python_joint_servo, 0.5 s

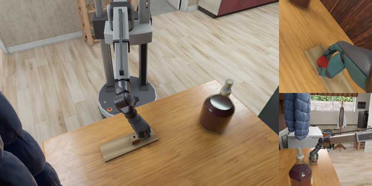R joints -1 78 243 32 -56 -59, 821 102 789, -1 1 -100, 68 73 0, 45, tips 15 16 122, 24 78 123, 6 75 123, -9 32 78, -18 32 70. Torso joints 634. Camera 1407 59 1694, -70 3 -71, 6 100 -1
arm.servo_j([-0.011, 1.368, 0.243, 0.566, -0.978, -1.038])
arm.gripper.move(0.045)
arm.move_thumb(0.015, 0.016, 0.122)
arm.move_index(0.024, 0.078, 0.123)
arm.move_middle(0.006, 0.075, 0.123)
arm.move_ring(-0.009, 0.032, 0.078)
arm.move_little(-0.018, 0.032, 0.070)
torso.move(0.634)

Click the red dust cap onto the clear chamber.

arm.servo_j([-0.011, 1.365, 0.243, 0.565, -0.975, -1.039])
arm.gripper.move(0.023)
arm.move_thumb(0.015, 0.021, 0.122)
arm.move_index(0.024, 0.067, 0.123)
arm.move_middle(0.006, 0.067, 0.123)
arm.move_ring(-0.009, 0.031, 0.077)
arm.move_little(-0.017, 0.032, 0.070)
